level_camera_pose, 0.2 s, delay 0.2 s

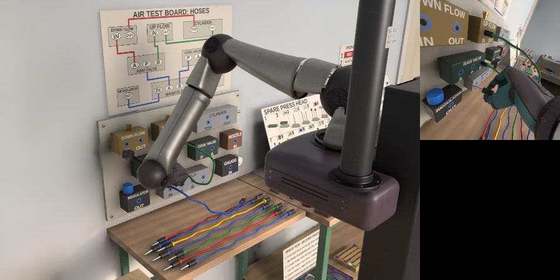R -133 586 1178, -19 84 51, 55 -34 76, 1, tips 16 35 124, 16 58 125, 7 45 63, -10 43 56, -22 42 51. Base. Camera 1604, 0 35 94, 100 0 0
R467647545481584551555466576001t500500500i500500500m500500500r500500500l500500500 B500500500

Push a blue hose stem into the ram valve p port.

R470639552500583556569459560000t502517493i503483493l501499501
